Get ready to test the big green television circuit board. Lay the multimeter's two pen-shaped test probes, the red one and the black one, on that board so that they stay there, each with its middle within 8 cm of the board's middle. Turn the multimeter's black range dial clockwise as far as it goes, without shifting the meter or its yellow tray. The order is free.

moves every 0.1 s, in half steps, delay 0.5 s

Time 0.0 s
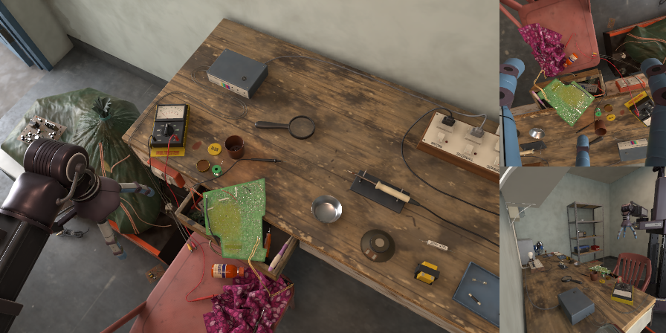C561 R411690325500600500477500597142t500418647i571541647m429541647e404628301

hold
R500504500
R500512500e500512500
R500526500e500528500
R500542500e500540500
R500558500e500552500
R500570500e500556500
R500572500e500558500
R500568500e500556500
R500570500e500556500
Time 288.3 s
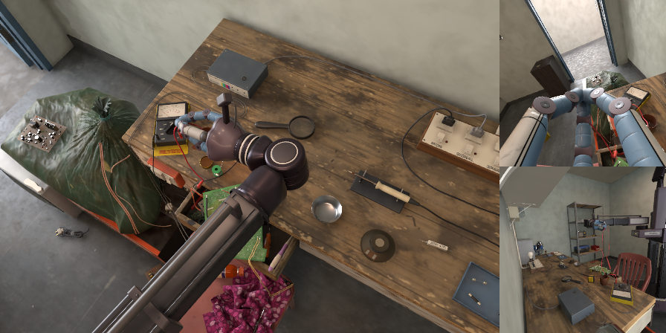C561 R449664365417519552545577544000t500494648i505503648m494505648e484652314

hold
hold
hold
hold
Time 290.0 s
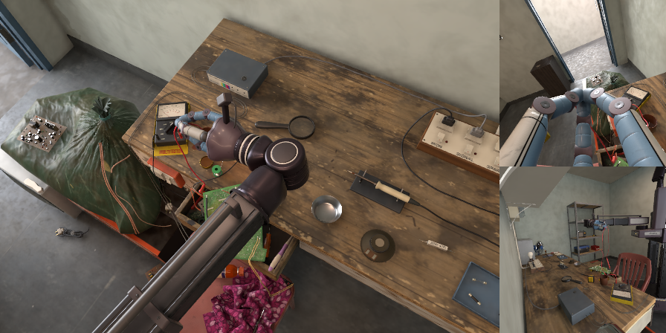C561 R449664365417519552545577544000t500494648i505503648m494505648e484652314

R510504487
R514506482498500498500
R517506480
R519506475497500496500
R521506473
R521506473497500496500
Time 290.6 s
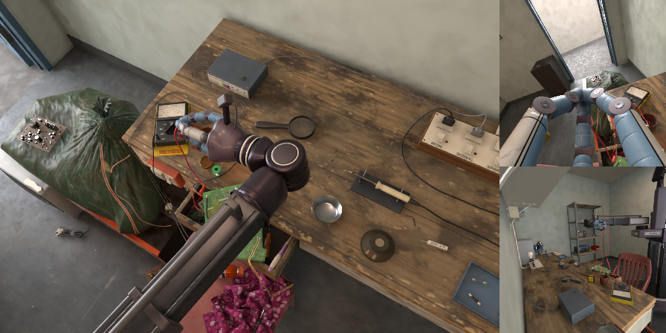C561 R450664364417519552545577544000t500494648i505503648m494505648e484652313

R519508473497500496500
R519508473
R519508473499500496500
R521508473499500496500
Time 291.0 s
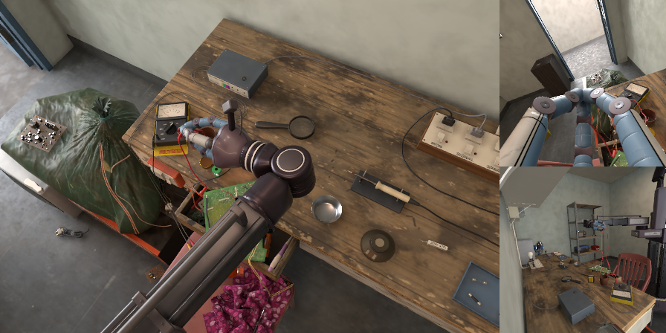C561 R452665360417520552546577544000t500494648i505503648m494505648e487653310

R521508473497500496500
R519506473
R517506474498500498500
R515506476498500498500
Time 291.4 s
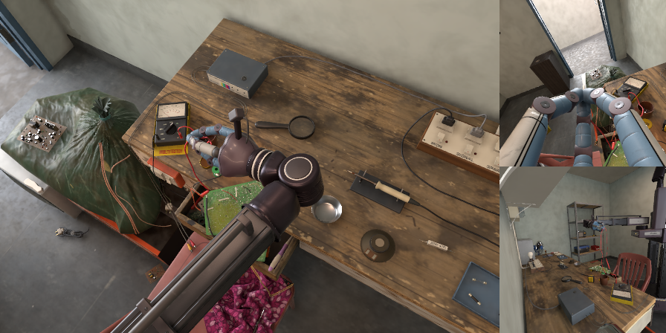C561 R456667356417523551548577543000t500494648i505503648m494505648e489652306

R513506478
R510504483500500498500
R508504487500500498500
R505502491
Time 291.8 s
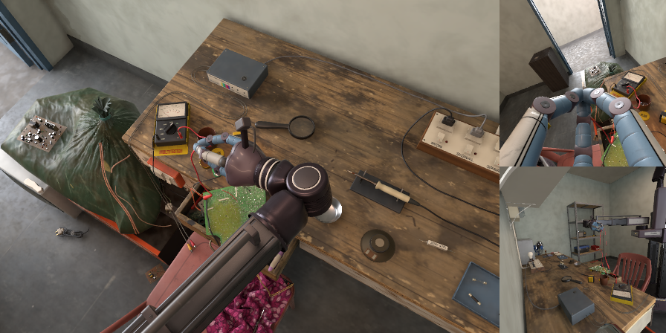C561 R459668351418525551549576542000t500494648i505503648m494505648e492652302

R503502494
hold
hold
hold
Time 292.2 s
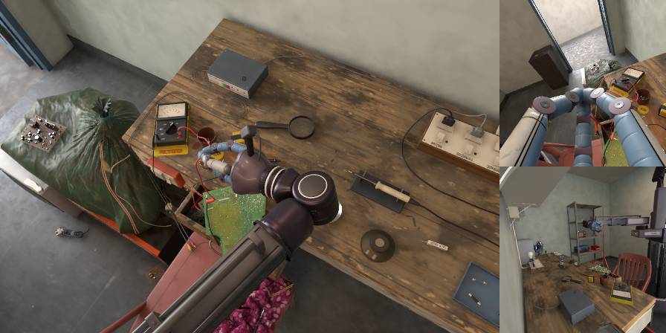C561 R461669348418527551550576541000t500494648i505503648m494505648e494652299

hold
hold
hold
hold
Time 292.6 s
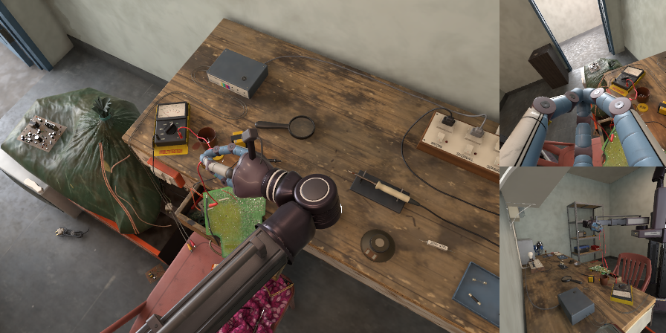C561 R462669346418527551551576541000t500494648i505503648m494505648e494652298

hold
hold
hold
hold
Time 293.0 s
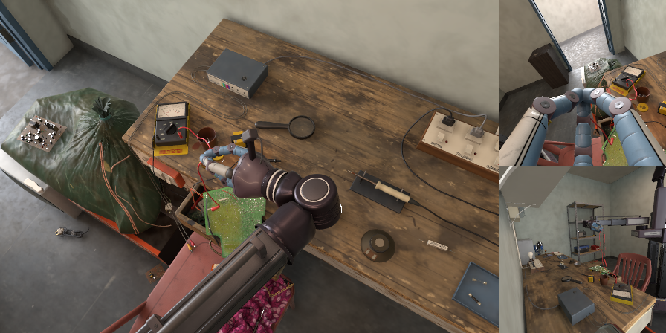C561 R462669346418527551551576541000t500494648i505503648m494505648e494652298

hold
hold
hold
hold
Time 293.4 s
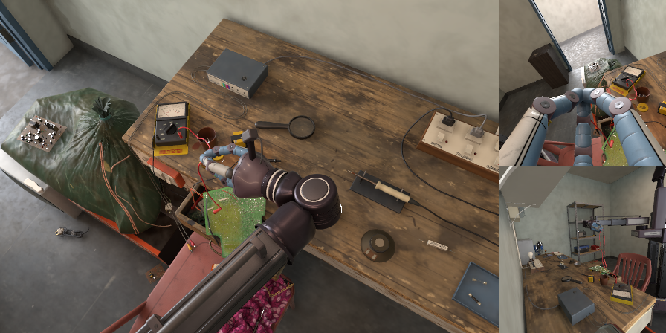C561 R462669346418527551551576541000t500494648i505503648m494505648e494652298

hold
hold
hold
hold
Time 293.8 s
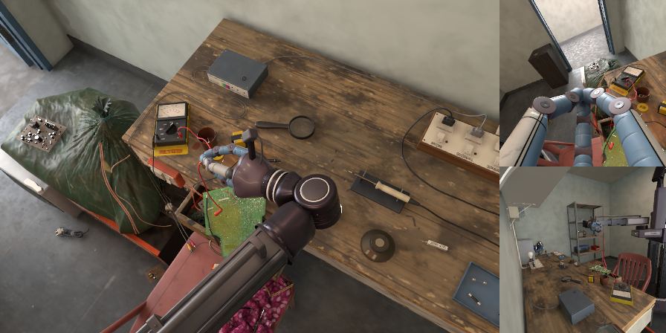C561 R462669346418527551551576541000t500494648i505503648m494505648e494652298

hold
hold
hold
hold
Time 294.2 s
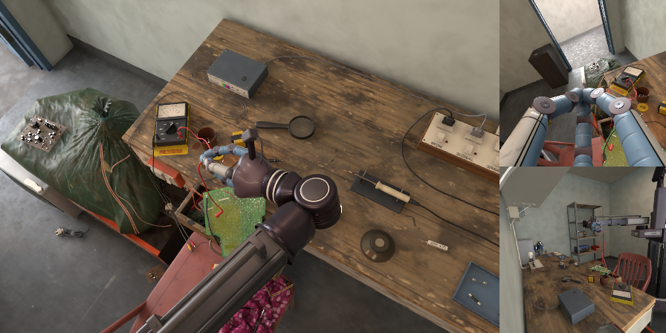C561 R462669346418527551551576541000t500494648i505503648m494505648e494652298

hold
hold
hold
hold
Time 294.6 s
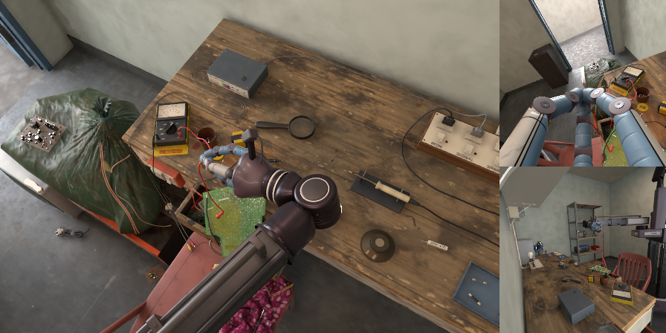C561 R462669346418527551551576541000t500494648i505503648m494505648e494652298

hold
hold
hold
hold
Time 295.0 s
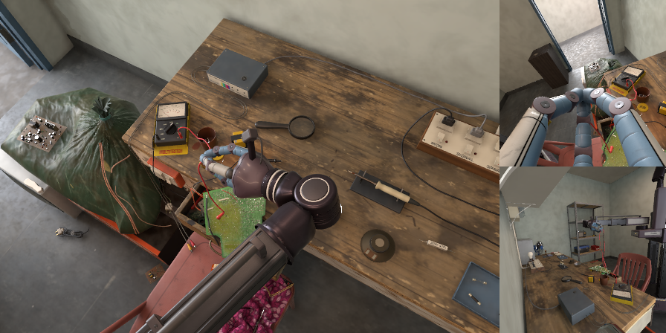C561 R462669346418527551551576541000t500494648i505503648m494505648e494652298

R504500497
R507500495
R515502492
R519506491498500498500
R519510493497500496500
R518516498495500493500
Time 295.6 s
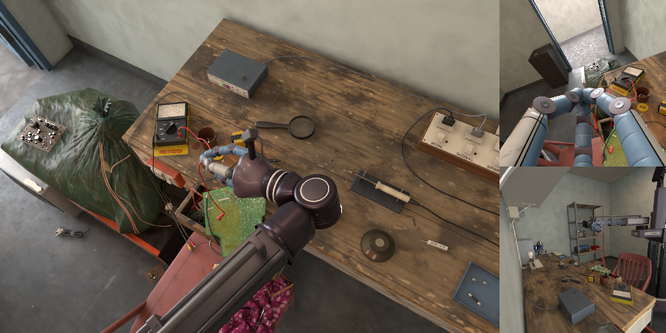C561 R462669346418527551551576541000t500494648i505503648m494505648e494652298

R513518506495500493500
R510518515495500493500
R505514522497500494500
R505510526497500494500
